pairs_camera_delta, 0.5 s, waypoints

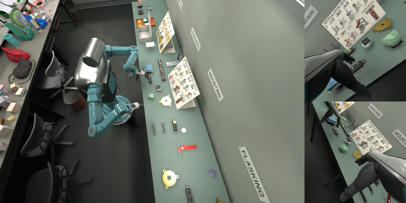R -138 73 1085, 3 44 90, 80 -55 24, 96, tips 15 -12 123, 21 106 124, 4 106 125. L -107 -236 1325, 3 44 90, -98 19 -6, 96, tips 15 12 123, 21 -106 124, 4 -106 125. Base. Camera 1168, -3 -44 -90

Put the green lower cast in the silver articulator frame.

R: position x=-1 y=+0 z=+0 thumb thumb_x=+0 thumb_y=+0 thumb_z=+0 index index_x=+0 index_y=+0 index_z=+0 | L: position x=-1 y=+0 z=+0 rotation rx=+0.0 ry=+0.1 rz=+0.0 | base forward=+100 left=-38 turn_left=-6.0
